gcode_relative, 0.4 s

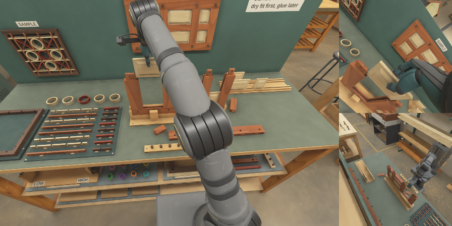R 562 185 1184, 0 -2 -100, 100 2 0, 10, tips 14 26 105, 19 49 105, 6 49 105. Base. Head -5 48. Camera 18 153 1493, 67 -6 -74, -9 -100 0

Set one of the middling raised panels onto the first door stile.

G91 G1 X0.0 Y1.0 Z-5.5 A-0.3 B0.4 C1.3 S0.0
